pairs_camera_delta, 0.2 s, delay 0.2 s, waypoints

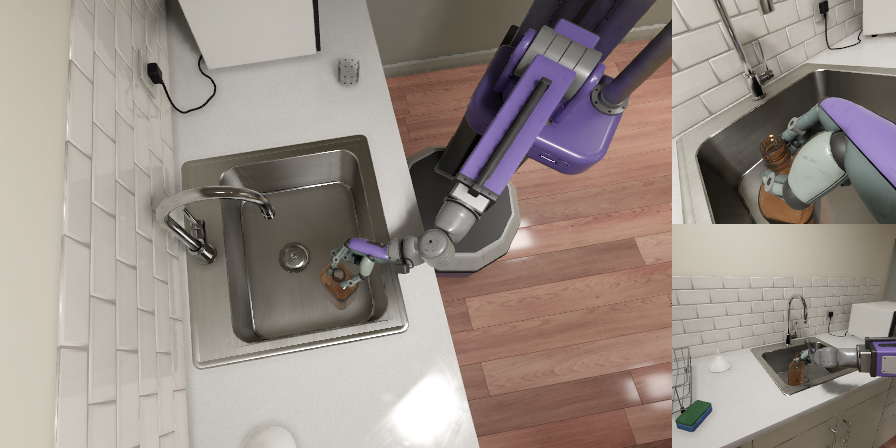R 5 117 946, -60 71 37, -67 -70 23, 24, tips 18 25 122, 24 63 122, 7 64 122, -8 29 64, -17 31 56. Camera 1911, -1 -32 -95

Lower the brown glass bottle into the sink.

position x=-1 y=+0 z=-2 rotation rx=+0.0 ry=+0.3 rz=+0.0 grip=+1 thumb thumb_x=-1 thumb_y=-1 thumb_z=+0 index index_x=-1 index_y=+1 index_z=+0 middle middle_x=+0 middle_y=+1 middle_z=+0 ring ring_x=-1 ring_y=+0 ring_z=+0 little little_x=+0 little_y=+0 little_z=+1
